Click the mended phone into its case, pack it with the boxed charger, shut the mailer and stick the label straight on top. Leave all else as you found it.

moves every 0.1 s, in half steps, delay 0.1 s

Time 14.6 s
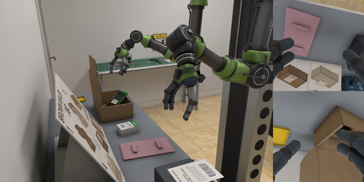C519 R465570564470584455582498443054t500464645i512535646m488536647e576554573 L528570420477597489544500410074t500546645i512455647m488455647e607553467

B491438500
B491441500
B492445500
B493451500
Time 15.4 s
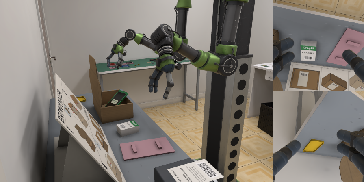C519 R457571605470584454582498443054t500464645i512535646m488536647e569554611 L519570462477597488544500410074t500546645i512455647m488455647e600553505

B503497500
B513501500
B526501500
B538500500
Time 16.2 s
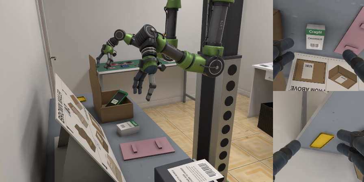C519 R437571600470584455582498443054t500464645i512535646m488536647e549554606 L499570457477597489544500410074t500546645i512455647m488455647e580553500

B533500501
B521501501
hold
hold
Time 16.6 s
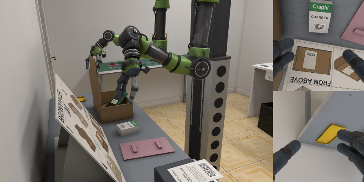C519 R423571595471584455582498443054t500464645i512535646m488536647e535554601 L485571451477597489544500410074t500546645i512455647m488455647e567553496

hold
hold
hold
hold
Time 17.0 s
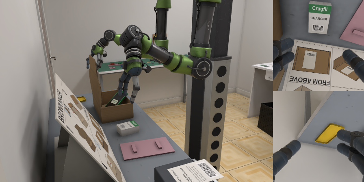C519 R424570595470584454582498443054t500464645i512535646m488536647e535554601 L487570452477597489544500410074t500546645i512455647m488455647e566553495

hold
hold
hold
hold
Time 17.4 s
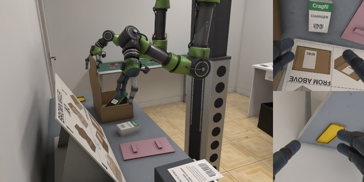C519 R423571595470584455582498443054t500464645i512535646m488536647e535554601 L485571451477597489544500410074t500546645i512455647m488455647e566553495

hold
hold
R499500498 L500502500
R494506491503504497500 L502510499
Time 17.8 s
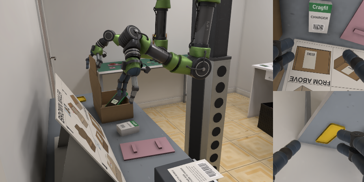C519 R423570595470584454582498443054t500464645i512535646m488536647e535554601 L486570452477597489544500410074t500546645i512455647m488455647e566553495

R487512484509512490500 L503522501
R469526465518522480500 L504544500
R451540447525534471500 L503566501
R436552431533544463500 L503582501
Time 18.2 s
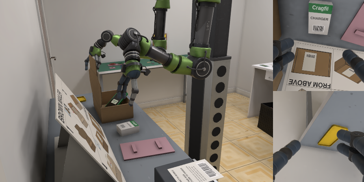C519 R421573593472587460579496438054t500464645i512535646m488536647e531554601 L486574452477597489544500410074t500546645i512455647m488455647e567553496

R426558422537550457500 L500582500
R426556422537550459500 L502568499
R432550428535546462500 L503546501
R451536447527534472500 L504524500
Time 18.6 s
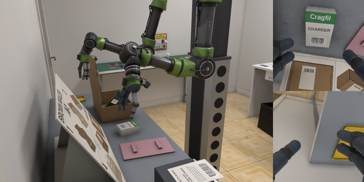C519 R409583581487598484558494418054t500464645i512536646m488536647e508549595 L486587452477597489544500410074t500546645i512455647m488455647e571554497

R469522465520524479500
R486510482
R497504493
hold
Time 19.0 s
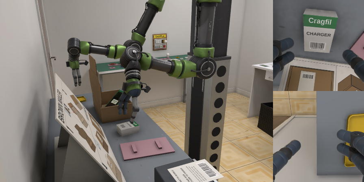C519 R402589573500600499542499409054t500464645i512536646m488536647e491541586 L486591451477597489544500410074t500546645i512455647m488455647e573554497

hold
R500498500500500500500
hold
hold
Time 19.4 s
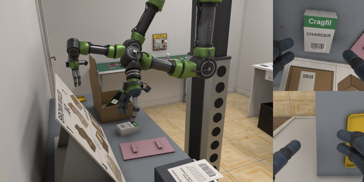C519 R402589573500600499542499409054t500464645i512536646m488536647e491541586 L486591452477597489544500410074t500546645i512455647m488455647e573554497

hold
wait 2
R504498500 L502498499
hold
hold
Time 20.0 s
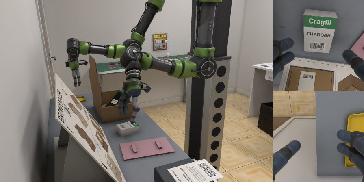C519 R402589573500600499542499409054t500464645i512536646m488536647e491541586 L486591451477597489544500410074t500546645i512455647m488455647e573554497

hold
R514496497t500496500i500504500m500504500 L504510499
R532494494499498503500t500487500i500513500m500512500 L503522497500502500500
R561490484498492505500t500484500i500516500m500516500 L505534496
R590486477496488506500 L503540497
